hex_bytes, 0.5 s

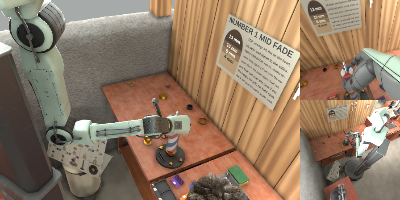R 164 803 816, 0 70 71, 100 -1 0, 32, tips 21 20 149, 20 89 150, 8 54 76, -13 51 68. Base. Camera 1836, 3 64 77, 100 -5 0

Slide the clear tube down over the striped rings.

7B17F6852800800800DA97E88087F5800800800800800800800800800800800800
